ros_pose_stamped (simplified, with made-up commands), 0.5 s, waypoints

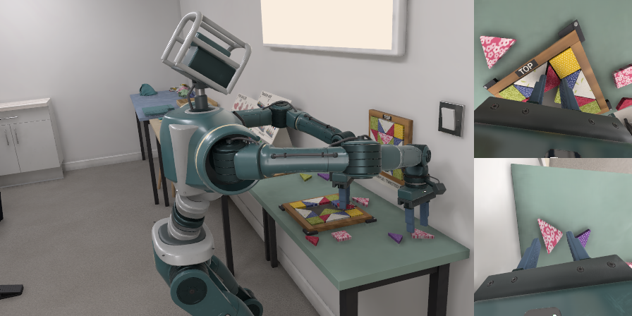R 571 -273 37, 2 -6 -100, -96 -29 0, 52. L 459 -56 43, 0 0 -100, -71 -70 0, 28. Base. Camera -208 -1240 628, 25 92 -29, 96 -28 -8
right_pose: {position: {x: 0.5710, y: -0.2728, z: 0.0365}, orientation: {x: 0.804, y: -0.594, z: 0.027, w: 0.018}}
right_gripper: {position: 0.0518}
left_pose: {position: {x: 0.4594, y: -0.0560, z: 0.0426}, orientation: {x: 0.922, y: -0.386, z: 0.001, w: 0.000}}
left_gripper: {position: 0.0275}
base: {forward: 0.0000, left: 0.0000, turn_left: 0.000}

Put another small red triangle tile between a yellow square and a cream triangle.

right_pose: {position: {x: 0.5708, y: -0.2720, z: 0.0189}, orientation: {x: 0.802, y: -0.597, z: 0.027, w: 0.019}}
right_gripper: {position: 0.0328}
left_pose: {position: {x: 0.4632, y: -0.0567, z: 0.0344}, orientation: {x: 0.923, y: -0.386, z: 0.001, w: 0.000}}
left_gripper: {position: 0.0375}
base: {forward: -0.0001, left: 0.0000, turn_left: 0.000}
